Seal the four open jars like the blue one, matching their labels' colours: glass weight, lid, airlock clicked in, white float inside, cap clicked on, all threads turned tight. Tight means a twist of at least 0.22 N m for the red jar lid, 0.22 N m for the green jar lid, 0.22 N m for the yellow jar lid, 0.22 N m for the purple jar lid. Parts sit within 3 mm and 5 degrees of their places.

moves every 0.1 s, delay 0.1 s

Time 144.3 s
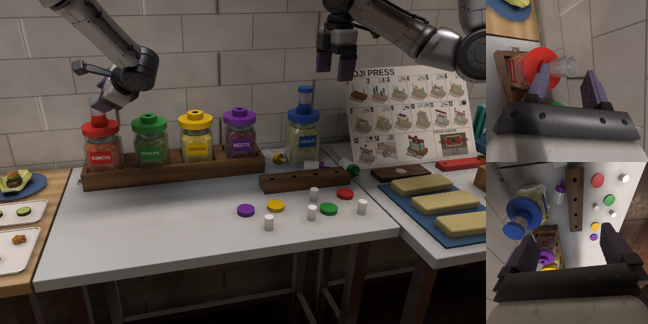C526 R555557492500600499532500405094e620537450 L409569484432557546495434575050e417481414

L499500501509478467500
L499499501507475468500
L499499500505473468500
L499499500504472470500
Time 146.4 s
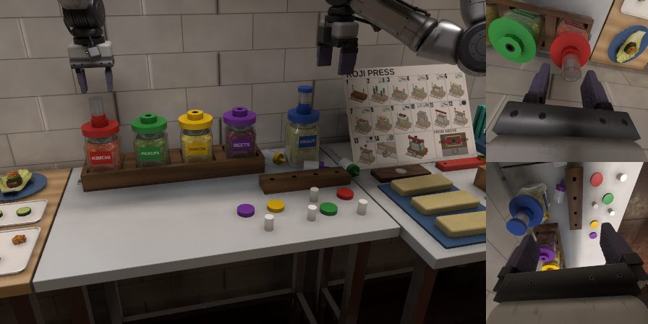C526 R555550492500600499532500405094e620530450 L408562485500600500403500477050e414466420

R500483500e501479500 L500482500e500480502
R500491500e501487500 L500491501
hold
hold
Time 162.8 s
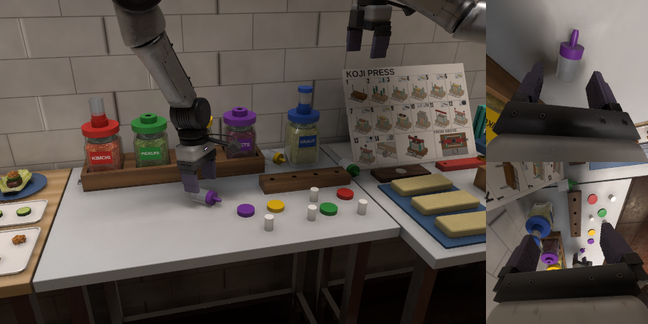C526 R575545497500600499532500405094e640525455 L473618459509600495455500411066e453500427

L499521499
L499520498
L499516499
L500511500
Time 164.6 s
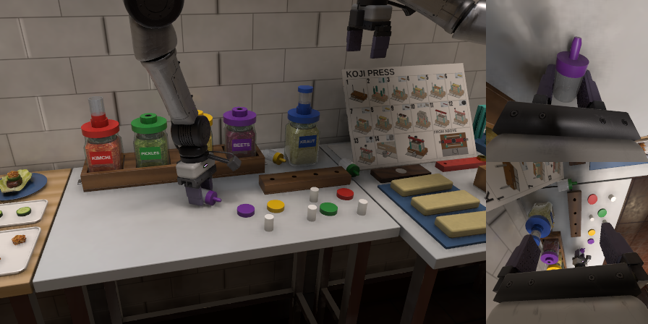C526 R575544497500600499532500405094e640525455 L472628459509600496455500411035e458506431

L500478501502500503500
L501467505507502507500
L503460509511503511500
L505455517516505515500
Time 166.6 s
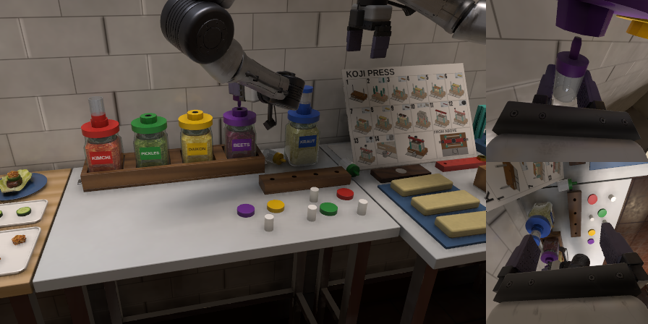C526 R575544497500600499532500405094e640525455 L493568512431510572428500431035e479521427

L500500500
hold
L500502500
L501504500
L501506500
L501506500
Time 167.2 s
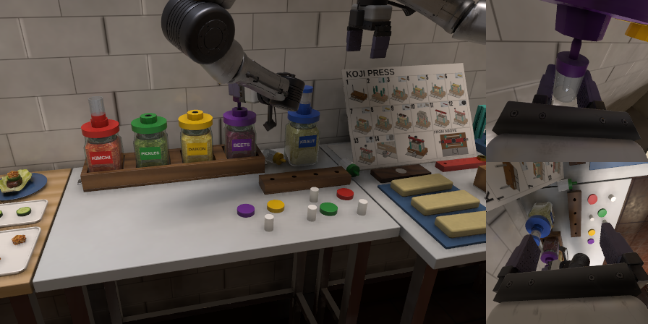C526 R575544497500600499532500405094e640525455 L494570512431510572428500431035e479521427

L500504500
hold
hold
hold
L500503500
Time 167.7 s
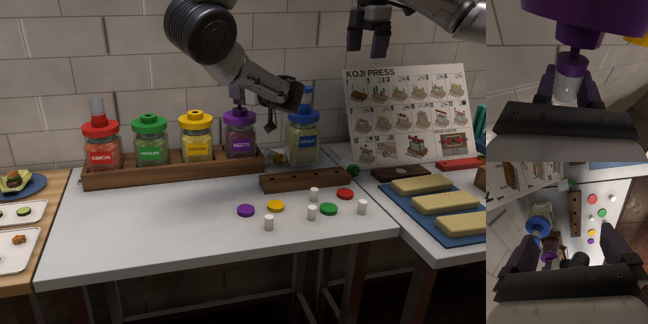C526 R575544497500600499532500405094e640525455 L494571512431510572428500431035e480521427

L500506500
L500509500
L500510500
L500510500
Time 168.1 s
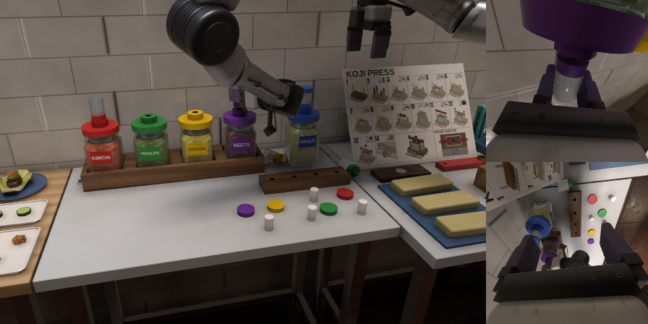C526 R575544497500600499532500405094e640525455 L494574511431510572428500431035e481522428

L500509500
L500508500
L500510500
hold
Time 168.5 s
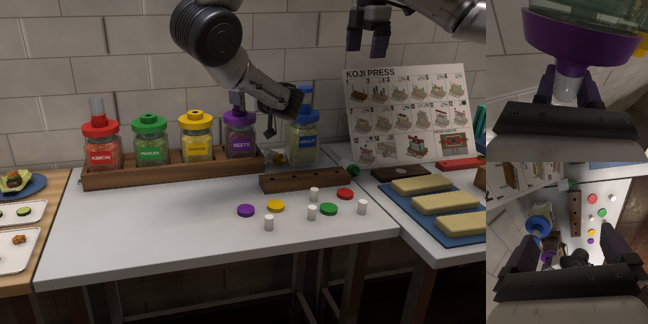C526 R575545497500600499532500405094e640525455 L494575511431509572428500431035e483523428

hold
L499505500
L499501500
L499500500
L500498500
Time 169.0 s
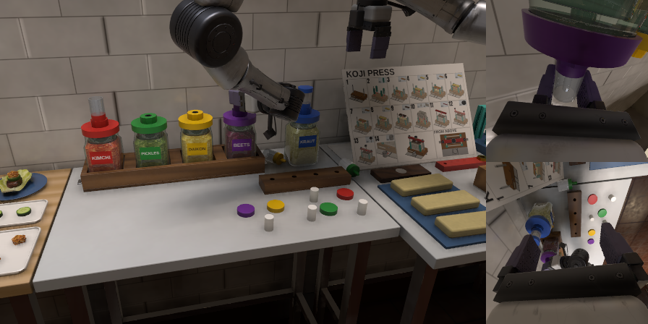C526 R575545497500600499532500405094e640525455 L494575511431509572428500431035e482523428

hold
hold
hold
L500500500500500500500
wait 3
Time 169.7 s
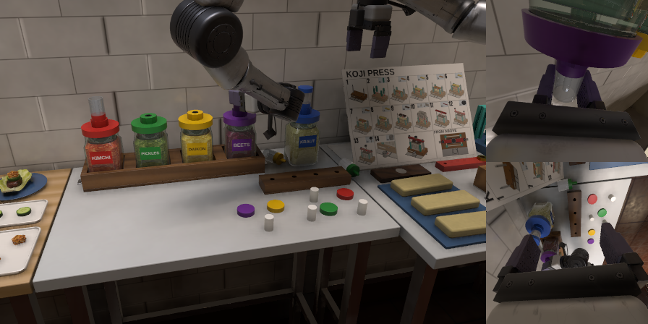C526 R575544497500600499532500405094e640525455 L494575511431509572428500431035e482523428

hold
hold
hold
hold
L500500500500500500515
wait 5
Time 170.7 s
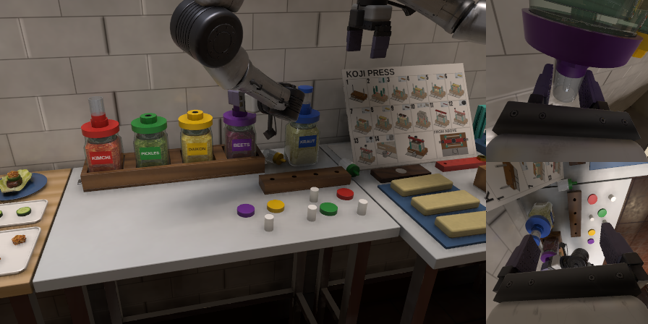C526 R575544497500600499532500405094e640525455 L494575511431509572428500431049e482523428

hold
hold
L505496495499500500500
L510493488
L516491483499501499500
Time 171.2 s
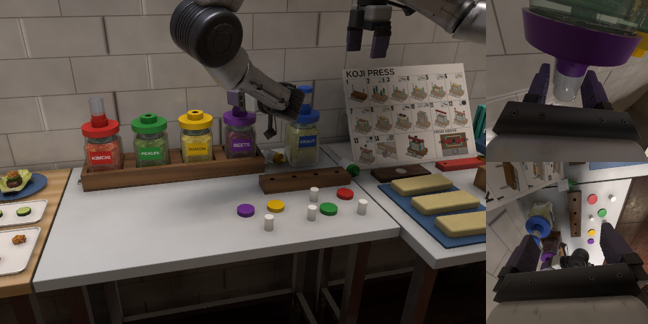C526 R575544497500600499532500405094e640525455 L495574510431509572428500431050e482523426

L517491482498501498500
L512491487487501494500
L506492492475502489500e482488489
L502492495468504485500e476485493
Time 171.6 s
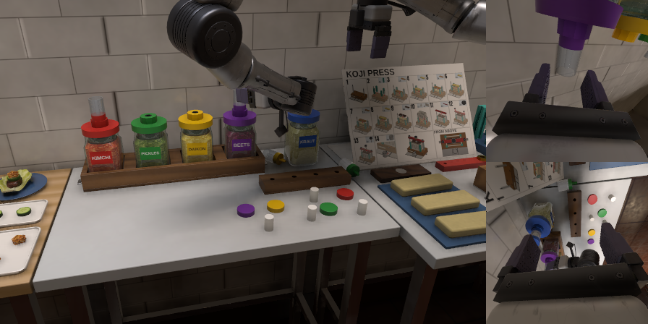C526 R575544497500600499532499405094e640525455 L501570504433523571427495432050e479520420

L503493494466506484500e475484498
L504495493466507483500e475484503
L504495492466509481500e475484508
L504495492467510480500e475484512
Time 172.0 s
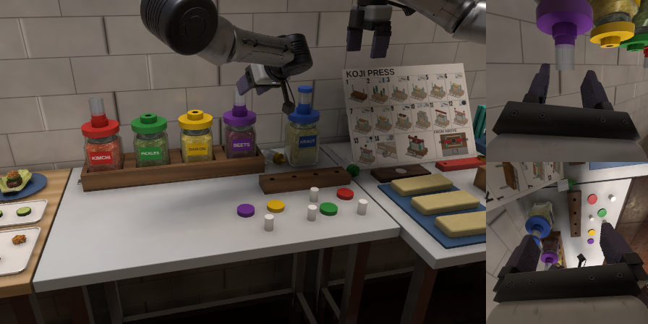C526 R575544497500600499532500405094e640525455 L502568501450569553418483445050e468513421

L505494490468511480500e476483515
L505492489469512479500e477482516
L504492488471512478500e479483515
L503495489477509481500e484487512
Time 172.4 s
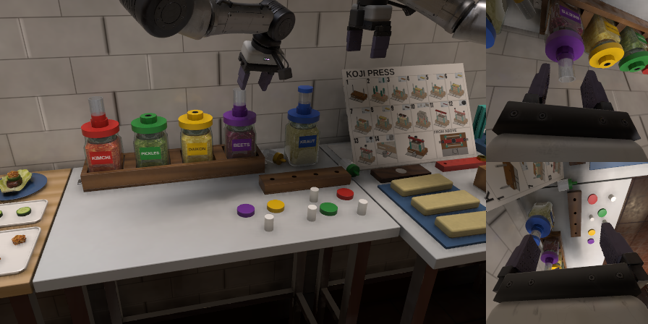C526 R575544497500600499532500405094e640525455 L504564496482596520406489468050e459506427

L502498491483506486500
L501500494491504492500
L500500498497501497500
hold
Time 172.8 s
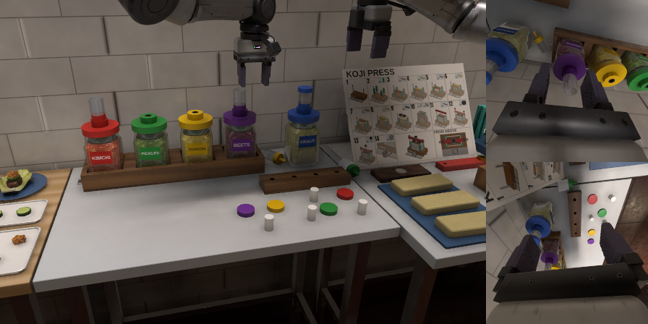C526 R575544497500600499532500405094e640525455 L505563493500600501403500477050e456503429

hold
B499499500
B497491500
B494477500
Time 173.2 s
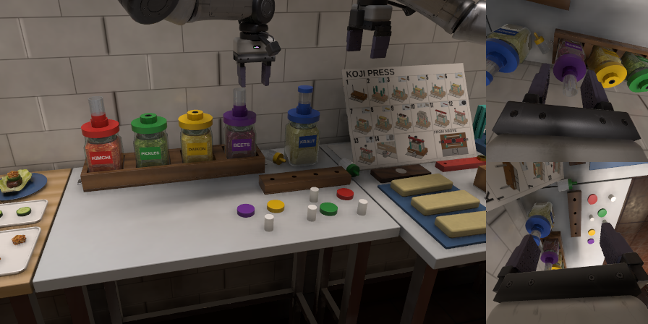C526 R575545497499600499532499405094e641525455 L506563493500600500403500477050e457503429

B490462500
B487451500
B486448500
B487454500
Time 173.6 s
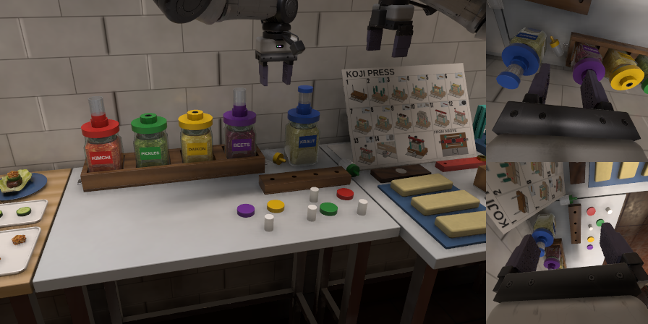C526 R595544502500600499532500405094e659525459 L525563498500600500403500477050e476503434

B491466500
B495481500
hold
hold
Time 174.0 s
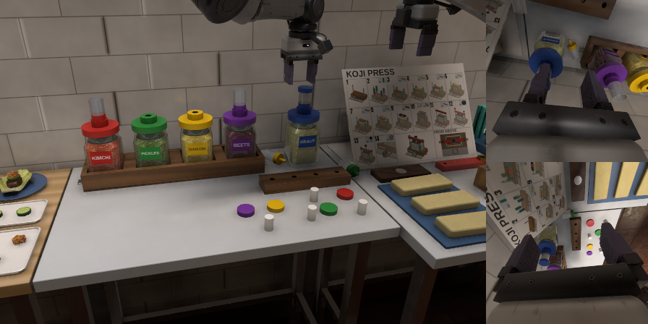C526 R605544504500600499532500405094e670525462 L536563500500600500403500477050e486504436

hold
hold
hold
hold
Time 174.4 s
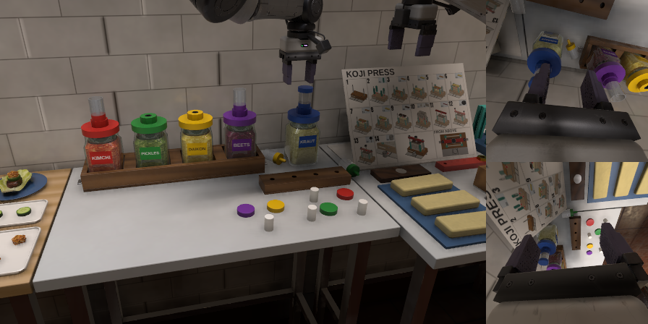C526 R604544504500600499532500405094e669525462 L535563500500600500403500477050e486503436

L502501500500501500540
L513507498500507500540
L527515497500515500540
L541525495500527500540
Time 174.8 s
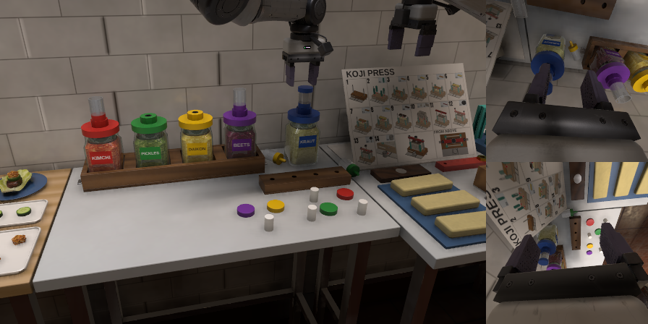C526 R604544504500600499532500405094e669525462 L540566499500600500401500487055e488506438

L549533495500537500537
L548538494500542500500
L543539495500543500500
L538542495500544500500e521513529
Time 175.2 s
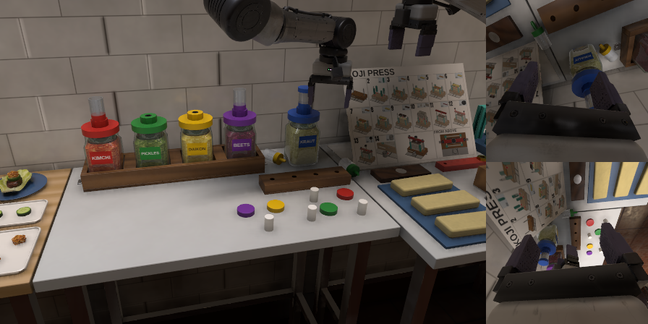C526 R604544504500600499532500405094e669525462 L560582497500600500410500544091e498515447

L534545496500544500500e522512531
L528551497500542500500e525512529
L523555497500540500500e527512527
L514549498500531500500e524509521
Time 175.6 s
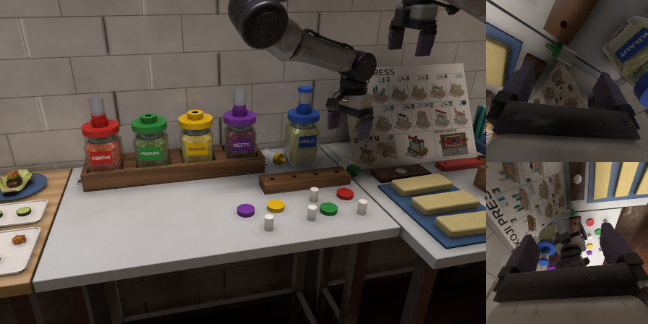C526 R604544504500600499532500405094e669525462 L572603495500600500453500588092e509520460

L506536500500520499500
L501519499500510499500
L500506499500503500500
hold
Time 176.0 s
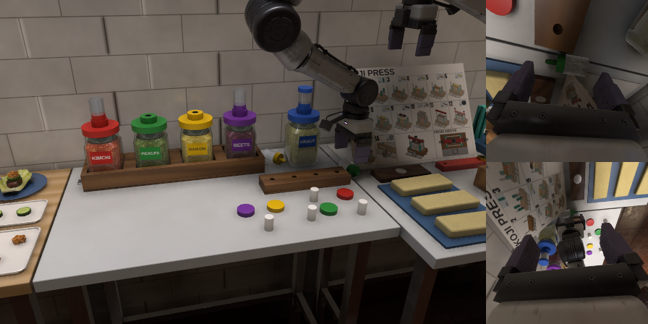C526 R604544504500600499532500405094e669525462 L574613495500600500470500596092e514522463

hold
L501511500
L500523500
L501529500500499500500
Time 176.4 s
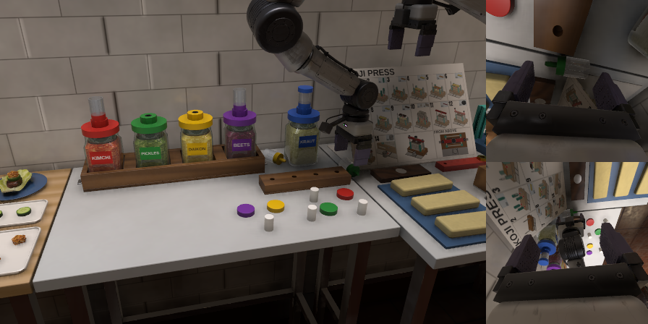C526 R604544504500600499532500405094e669525462 L574618495500600500470500595092e517523463

L500527501
L500522501
L500515500
L499507500
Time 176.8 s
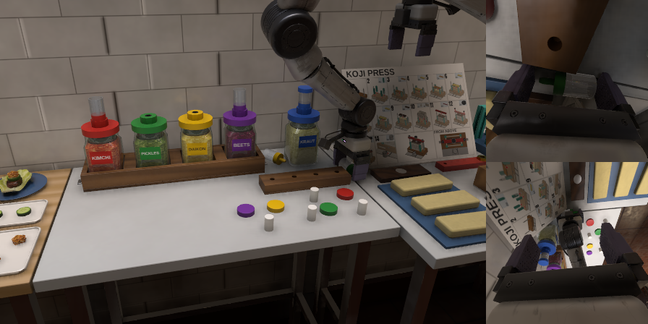C526 R604544504500600499532500405094e669525462 L574628495500600500469500595092e523525464

L500502500
hold
hold
L500500500500500500481
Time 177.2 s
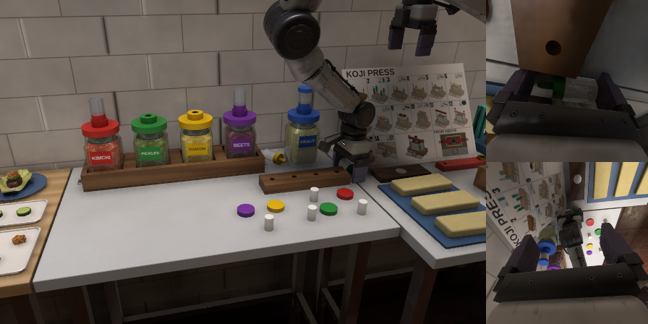C526 R604544504500600499532500405094e669525462 L574628495500600500469500595092e524526464

hold
hold
hold
hold
hold
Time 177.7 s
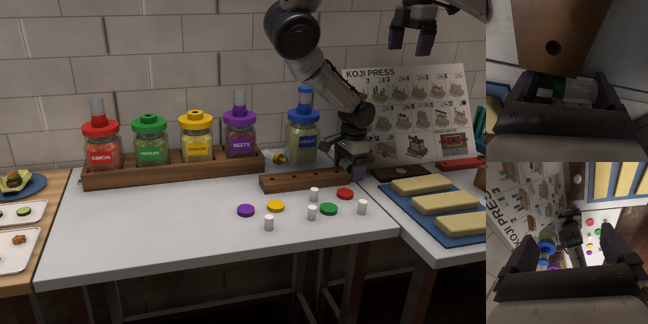C526 R604544504500600499532500405094e669525462 L574628495500600500469500595077e524526464

L500498500
L500488500500500500496
L500476500
L499466500e477490499
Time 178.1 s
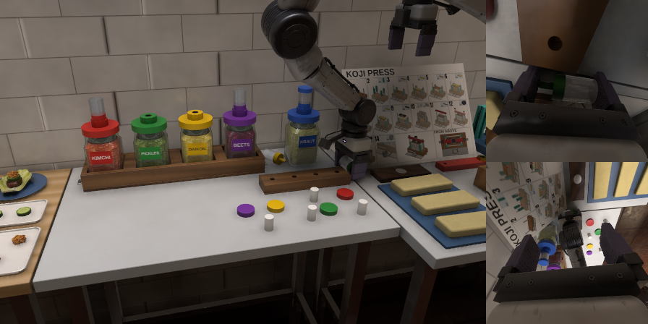C526 R604544504500600499532500405094e669525462 L574623495500600500469500595077e520524463

L495463499500498500500e474489498
L477472492500487500500e468488484
L457484483500475500500
L443494477499466500500
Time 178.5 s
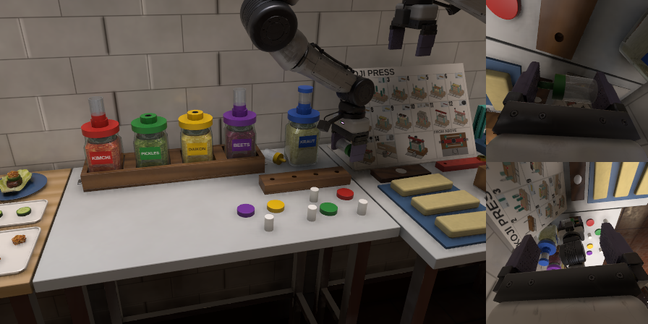C526 R604544504500600499532500405094e669525462 L565611492500600500452500588077e507519456

L441498477500461500500
L443500478500458500500
L445501478500457500500
L448502480500457500500e483484465
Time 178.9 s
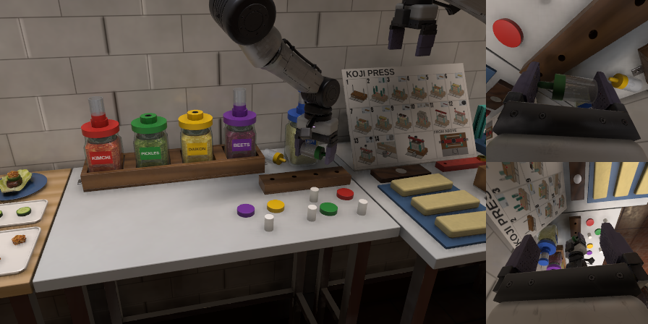C526 R604544504500600499532499405094e669525462 L541611483500600500411500545077e496513438

L450502481500457500500e486485470
L451503481500457500500e489486472
L451503480500457500500e492487474
L451504480500457501500e493488476
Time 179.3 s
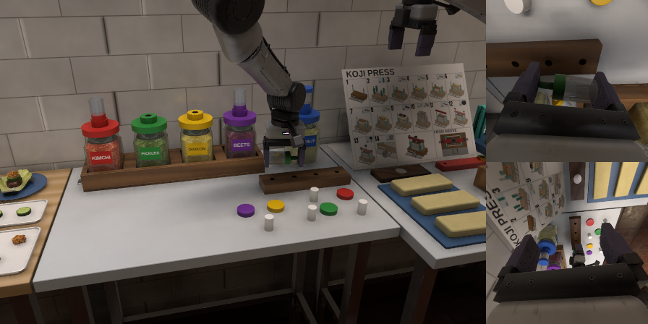C526 R604544504500600499532500405094e669525462 L520612475501600500401501484077e491507426

L450505481500457501500
L448507480500458500500
L446508479500458500500
L443511478500459500500
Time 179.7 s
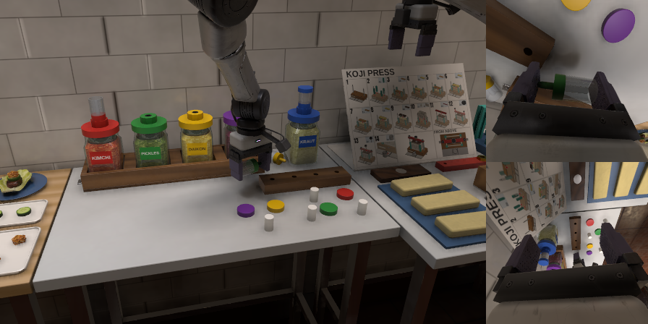C526 R604544504500600499532500405094e669525462 L497615466500600500430500428077e489503418

L444514479500461500500
L455517483500470501500
L472518489500481501500
L488513495500491500500
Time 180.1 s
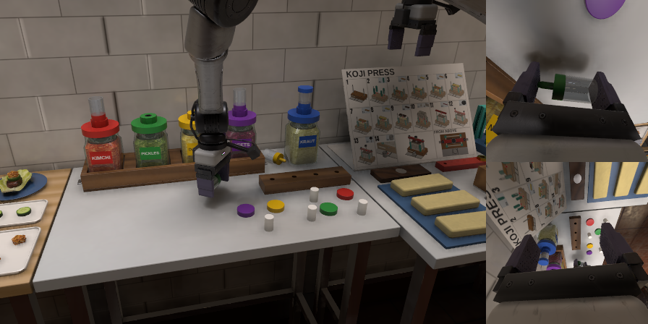C526 R604544504500600499532500405094e669525462 L479622459500600500468500405077e491505419

hold
hold
hold
L501507500500500500500
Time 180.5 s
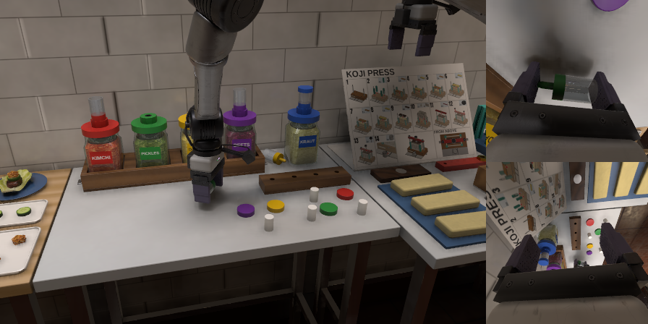C526 R604544504500600499532500405094e669525462 L478623459500600500471500404077e491506420

L500514501
L501514501
L500509501
L499504499
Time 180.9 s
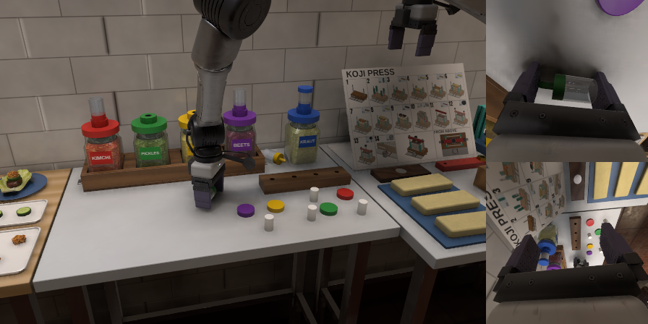C526 R604544504500600499532500405094e669525462 L478628459500600500471500404077e495510423

L500502500
hold
hold
L500500500500500500515
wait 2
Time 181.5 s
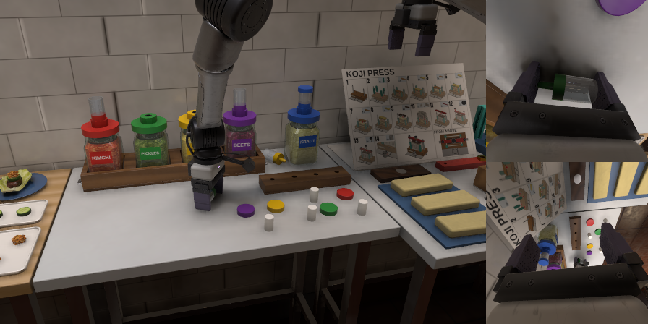C526 R604544504500600499532500405094e669525462 L478628459500600500471500404077e495510424

hold
hold
hold
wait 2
L500485500
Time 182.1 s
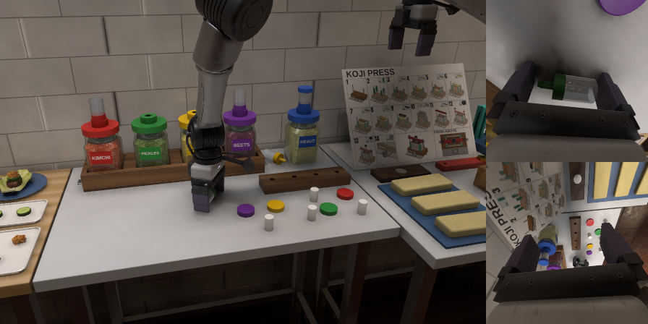C526 R604544504500600499532500405094e669525462 L478628459500600500471500404092e495510424

L500470500500502500500e480475481
L498456499500510500500e473464477
L500449500500519500500e471458477
L501443500500527500500
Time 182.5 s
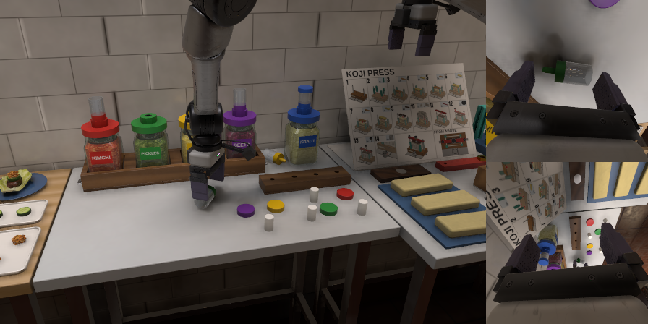C526 R604544504500600499532500405094e669525462 L477614459500600500462500408092e485497415

L500440500500533499500
L500439500500537499500
L500439500500538500500
L500439499500536500500
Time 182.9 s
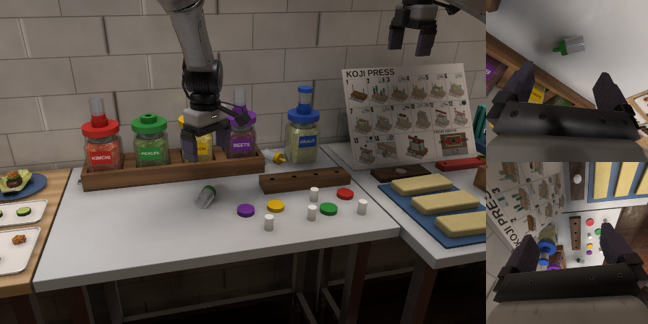C526 R604544504500600499532500405094e669525462 L478589459500600500423500436092e474476408

L500442500500533499500
L500456500499525499500
L501473500500516500500
L501488500500508500500
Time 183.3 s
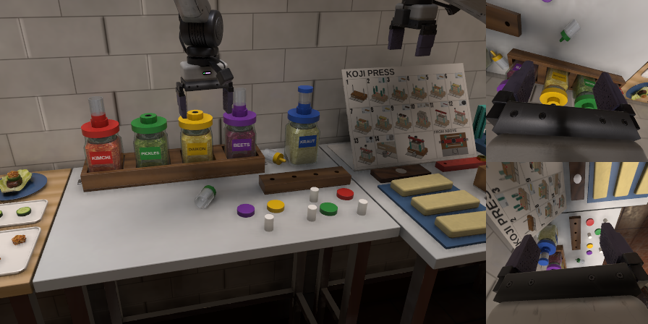C526 R604544504500600499532500405094e669525462 L477568459500600500404500473092e470460405

hold
hold
hold
B501501500
B503509500
